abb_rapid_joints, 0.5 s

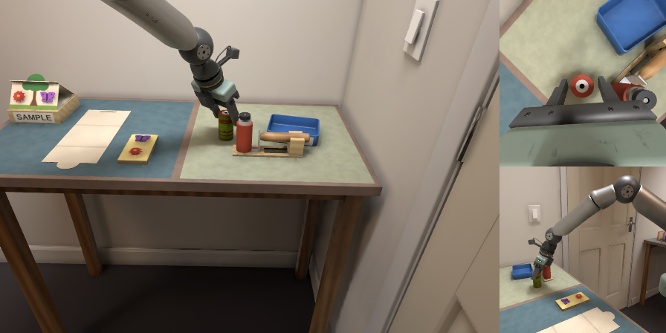R joints 30 51 -14 79 23 26 -16, 596 -451 64, 34 -28 -90, -63 -78 0, 58. Torso joints 517. Base. Camera -255 -507 466, 84 -1 -55, 1 -100 4
MoveAbsJ [30.2,50.8,-14.3,79.3,23.2,26.2,-16.3], vmax, fine, tool0;
g_MoveTo 58.3;
Set_torso [516.9];
Set_base [0.0,0.0,0.0];

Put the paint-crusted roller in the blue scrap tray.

MoveAbsJ [30.3,51.0,-14.1,79.3,23.3,25.9,-16.3], vmax, fine, tool0;
g_MoveTo 18.3;
Set_base [-0.1,0.0,0.0];
